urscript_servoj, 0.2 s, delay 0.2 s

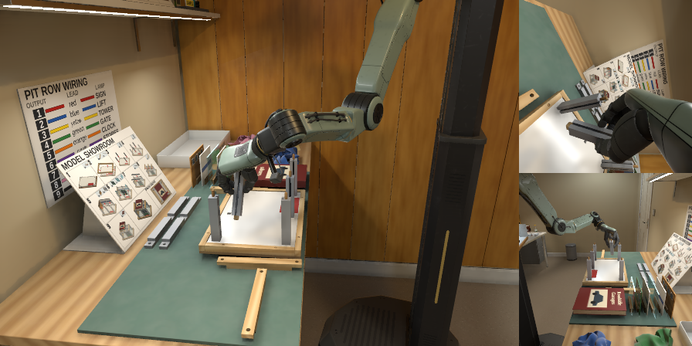R joints -69 27 73 -52 -95 39, 440 452 181, 20 -51 -84, 97 23 9, 18, tips 19 38 149, 31 75 150, 8 75 150, -14 51 67. Torso joints 843. Base. Camera 26 1300 581, 36 -86 -36, -93 -37 -3
servoj([-1.2098, 0.4676, 1.2745, -0.9132, -1.6618, 0.6753])
rq_move(215)
set_thumb([0.019, 0.038, 0.149])
set_index([0.031, 0.075, 0.150])
set_middle([0.008, 0.075, 0.150])
set_ring([-0.014, 0.051, 0.067])
set_torso([0.843])
set_base([0.000, 0.000, 0.0000])

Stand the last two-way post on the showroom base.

servoj([-1.1384, 0.5063, 1.0468, -1.0591, -1.6043, 0.5471])
rq_move(248)
set_thumb([0.022, 0.066, 0.139])
set_index([0.029, 0.061, 0.145])
set_middle([0.007, 0.062, 0.145])
set_base([0.000, 0.000, -0.0003])
